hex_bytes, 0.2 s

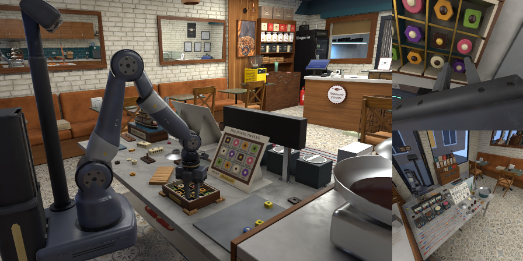R -31 518 956, 0 100 0, 92 0 -39, 28. Base. Camera 561, -1 26 97, 100 3 0

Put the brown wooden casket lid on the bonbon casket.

8187ED7D58047FA801A22800800800
